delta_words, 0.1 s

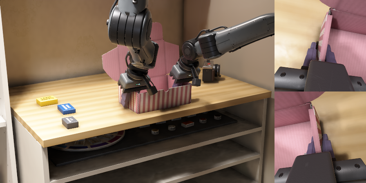R 143 503 1625, -24 87 43, 87 0 48, 14. L -38 504 1521, -23 87 43, 87 0 49, 22. Base. Camera 527, 0 29 96, 100 1 0

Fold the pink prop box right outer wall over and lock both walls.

R down 10 tipaway 1 open 15 L left 1 down 9 away 1 tipaway 1 open 5 B500500500
